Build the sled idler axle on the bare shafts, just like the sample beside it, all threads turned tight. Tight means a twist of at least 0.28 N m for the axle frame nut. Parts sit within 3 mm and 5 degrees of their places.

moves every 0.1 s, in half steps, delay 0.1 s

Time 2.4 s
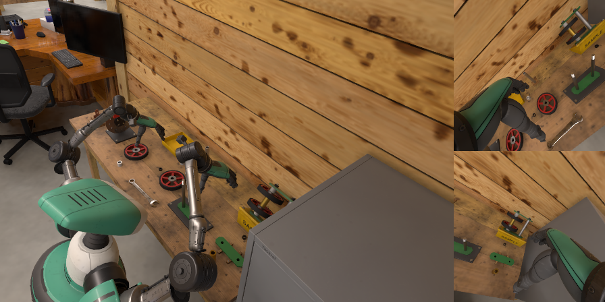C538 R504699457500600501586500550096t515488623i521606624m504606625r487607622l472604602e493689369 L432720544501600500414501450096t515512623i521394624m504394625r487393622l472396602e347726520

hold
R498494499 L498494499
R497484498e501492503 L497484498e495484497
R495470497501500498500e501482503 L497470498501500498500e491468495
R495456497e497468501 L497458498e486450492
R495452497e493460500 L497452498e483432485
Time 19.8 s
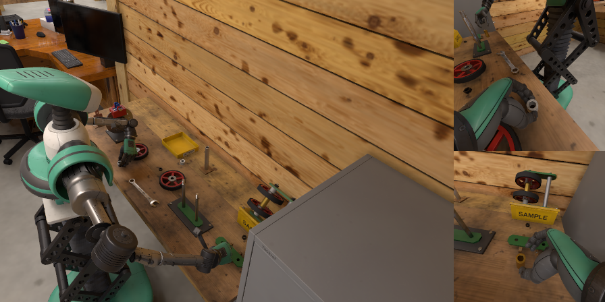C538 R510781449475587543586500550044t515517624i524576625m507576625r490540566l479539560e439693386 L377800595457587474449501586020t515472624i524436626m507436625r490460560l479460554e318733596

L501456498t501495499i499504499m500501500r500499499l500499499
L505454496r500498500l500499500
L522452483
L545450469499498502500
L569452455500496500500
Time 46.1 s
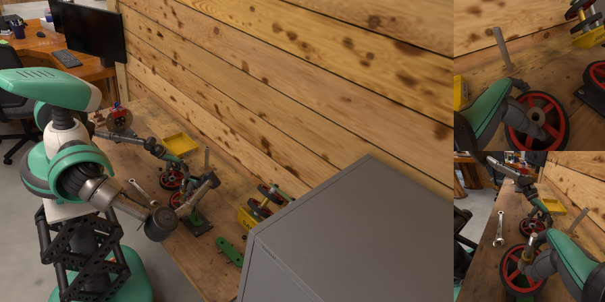C538 R472774523457590490473498596035t515521624i524571626m506571625r490542558l478541552e462722433 L456799572520586454408500460094t516509624i523402625m506398625r490460566l479461560e339746589

R536456510500502500500t500498500m500503500l500499504 Lt499494500i500505500m500505500
R550458514499520502500r500500503 Lt500495500i500505500m500505500
R564464518499540502500r500500502l500500502e509478496 Lt500501500i500499500m500506500
R581468521498558503500r500500502 Lm500506500
R592470523498572503500 Li500499500m500506500
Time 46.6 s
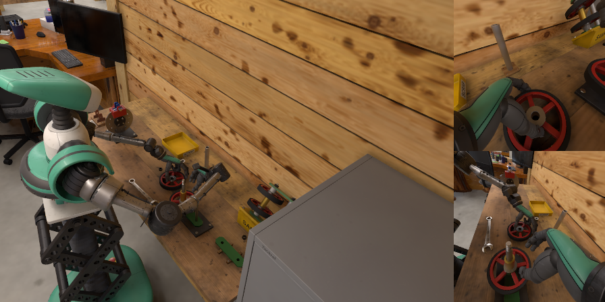C538 R486763526454589498493498600044t515517624i524576626m506576625r490541564l478540557e465717435 L456800572520586454408500460087t515506624i523405625m507403625r490460566l479461560e340746589

R597472526498578503500l501500501 Lm500506500
R597472526500578504500r500499501l501500501 Lm500506500
R586474524501572503500 Lt500499500i500501500m499501500
R572478520501560503500l500500501 Lt500480502i500510501m499509500r500500499l500500499
R553484516502542501500 Lt501460500i499520500m499518498r500500497l500500497
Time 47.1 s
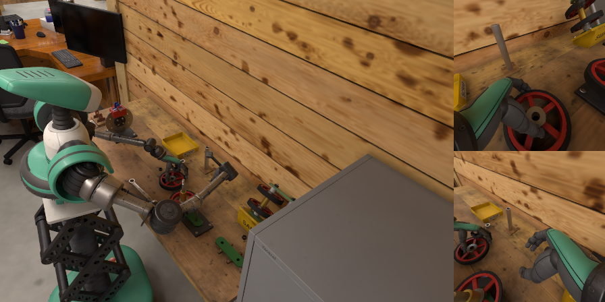C538 R510756534459587528557501582044t515517624i524576626m506576625r490540566l479539559e466714434 L456800571520586454408500460084t515506624i523406625m507408625r490460566l479461560e340746589

R539488512500528500500e508486507 Lt502445495i499526499m499526496l501500497
R521496508500514500500 Li498526499r500500497
Lt503447493i498527498m499527495r500500497l501499498
Ll500500498
Lr500500497l500500498
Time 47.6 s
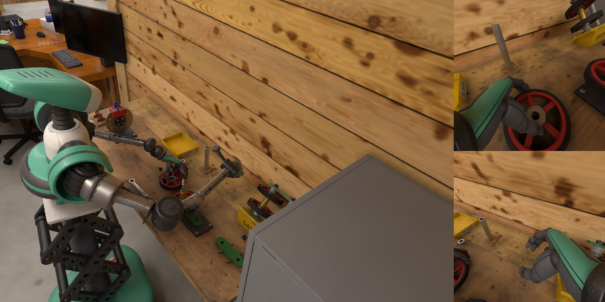C538 R517754536464586535570501571044t515517624i524576626m506576625r490540566l479539559e467712435 L456800571520586454408500460079t515502625i523407625m507409625r490460561l479460555e339746589

R500500500 L497498501r500500497l500500498
L497482501
L500464500i499528498r500499498l500499498
L503450499
L503442495e503484518
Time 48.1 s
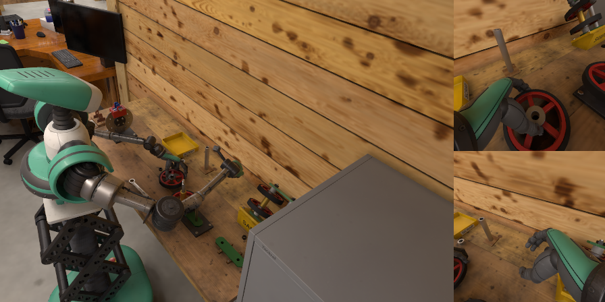C538 R518754536464586535570501571044t515517624i524576626m506576625r490540566l479539559e467712435 L456794571520586454408500460079t514502625i523407625m506408625r490459558l479460552e339745591

L510430483500506500500r499499499l500499499
L519418469500512500500
L528406454500518500500
L532400442499522502500r500499499l500499499
L535396437499522502500
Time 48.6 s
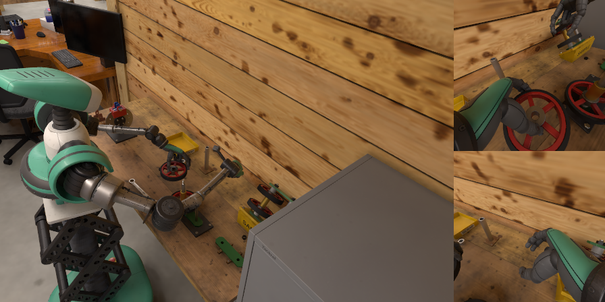C538 R517754536464586535570501571044t515517624i524576626m506576625r490540566l479539559e467712435 L462769560513586452404500473079t514502625i524407625m506408625r490458556l478458551e347741594

L537396436500522500500
L539398435500522500500
L541402432500522500500
L543422425500522500500
L545444422500520500500
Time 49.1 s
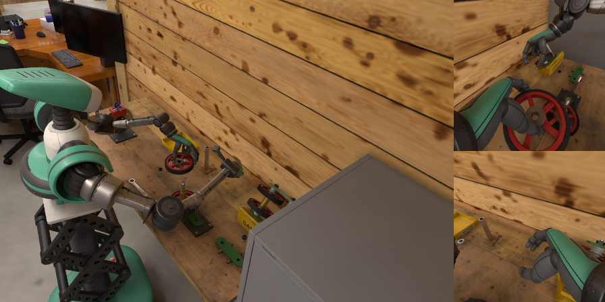C538 R517754536464586535570501571044t515517624i524576626m506576625r490540566l479539559e467712435 L472747543505587450400500491079t514502625i524407625m506408625r490458556l478458551e370737592

L539480432500516500500
L529508452500510500500
L514514476
L504504493498500499500t505448493i498528498r500499500
L497498501
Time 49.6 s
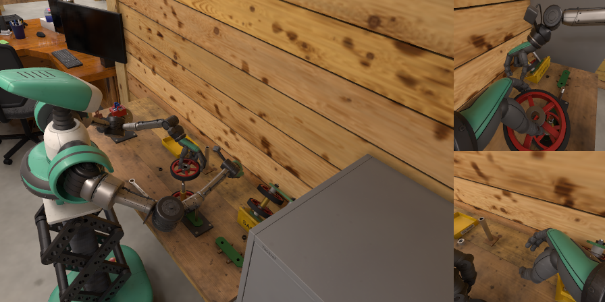C538 R518754536464586535570501571044t515517624i524576626m506576625r490540566l479539559e467712435 L478746532500586450400500500079t514502625i523407625m506408625r490458556l478458551e380736586

hold
L499498497
L498500480
L495502462
L493502454
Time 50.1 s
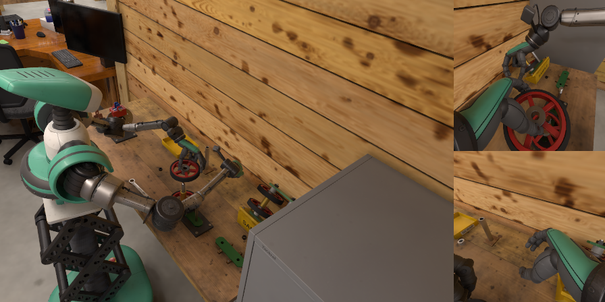C538 R518754536464586535570501571044t515517624i524576626m506576625r490540566l479539559e467712435 L478747528500586450400500499079t515502625i523407625m506408625r490457556l478458551e380737585

L494502456499500502500
L495508474
L498514492
L499516502
L499516502
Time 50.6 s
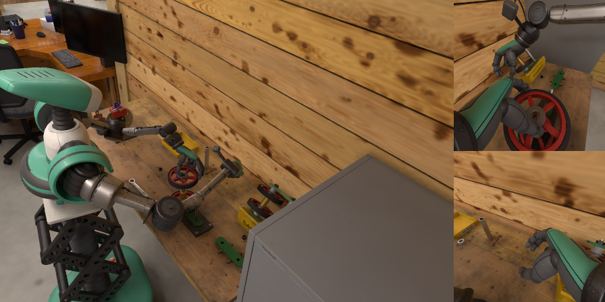C538 R518754536464586535570501571044t515517624i524576626m506576625r490540566l479539559e467712435 L477750522500586449400500499079t515502625i523407625m506408625r490457556l478458551e380739582

L499518502
L498520499
L498526499
L500530500
L499534502
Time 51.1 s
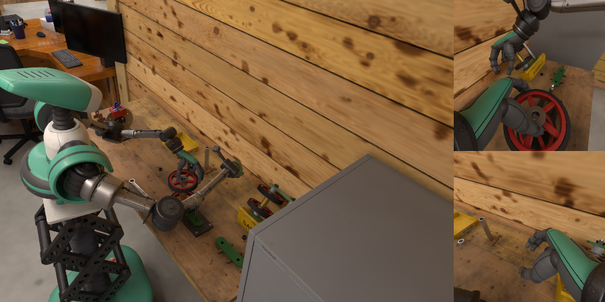C538 R517754536464586535570501571044t515517624i524576626m506576625r490540566l479539559e467712435 L477757522500586449400500500079t515502625i523407625m506408625r490457556l478458551e378741582

L499536502
L498538499e490506501
L498536499
L500530500
L500522500
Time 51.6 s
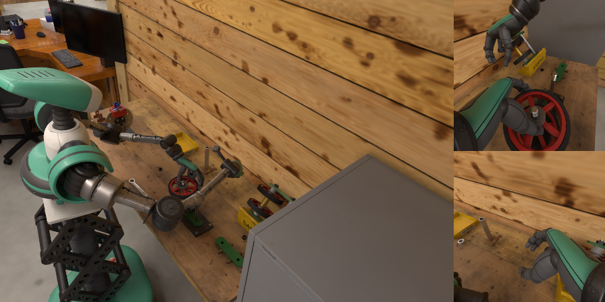C538 R518754536464586535570501571044t515517624i524576626m506576625r490540566l479539559e467712435 L477767522500586449400500500079t515502625i523407625m506408625r490457556l478458551e376743581

L498510499
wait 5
L498496499
hold
hold
R481498489 Lt503461498i499522500m500521497
